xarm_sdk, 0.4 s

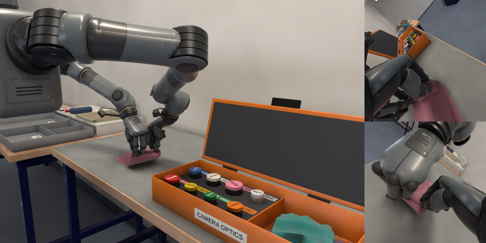R 493 -35 63, -8 1 -100, 8 100 0, 0, tips 15 39 125, 24 53 125, 6 53 125, -14 43 56. L 410 -41 62, 9 -5 -100, 10 99 -4, 0, tips 16 -26 123, 23 -42 122, 6 -42 122, -14 -43 56. Camera -159 -885 397, 67 71 -21, 73 -68 0
right.set_servo_cartesian([492.8, -35.4, 62.8, 179.8, -4.6, 175.3])
right.set_gripper_position(0)
right.move_thumb(15.3, 39.3, 124.7)
right.move_index(24.0, 52.9, 125.5)
right.move_middle(5.6, 53.2, 125.1)
right.move_ring(-13.6, 42.9, 56.2)
left.set_servo_cartesian([409.8, -41.0, 61.9, -177.8, 5.1, 174.7])
left.set_gripper_position(0)
left.move_thumb(16.3, -26.2, 122.6)
left.move_index(23.0, -41.7, 121.6)
left.move_middle(5.6, -42.3, 122.1)
left.move_ring(-13.5, -42.5, 56.3)

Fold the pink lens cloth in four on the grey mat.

right.set_servo_cartesian([489.9, -61.5, 57.4, 179.9, -4.6, 175.3])
right.set_gripper_position(4)
right.move_thumb(19.3, 60.9, 117.0)
right.move_index(22.9, 40.6, 120.6)
right.move_middle(5.6, 43.5, 119.8)
right.move_ring(-13.4, 42.3, 56.7)
left.set_servo_cartesian([404.2, -67.5, 56.7, -177.5, 5.3, 174.8])
left.move_thumb(18.6, -38.0, 119.7)
left.move_index(22.9, -38.8, 120.2)
left.move_middle(5.6, -39.4, 120.3)
left.move_ring(-13.4, -42.4, 56.6)
